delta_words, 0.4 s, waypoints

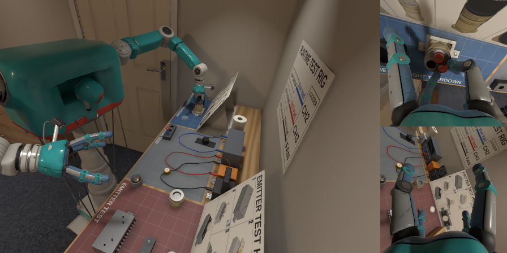R -204 353 337, 87 34 35, 41 -12 -90, 126, tips 0 -73 123, 72 0 123, 0 72 123, -72 0 123. L 81 578 1109, 0 100 -1, 63 -1 -77, 23, tips 0 18 123, 92 0 113, 0 -18 123, -91 0 113. Base. Camera 664, 3 58 82, 100 -5 0

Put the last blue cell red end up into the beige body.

R away 1 L left 2 up 16 near 2 tipaway 1 tipleft 1 open 7t500503500i505500496m500496500r495500496 B501500500
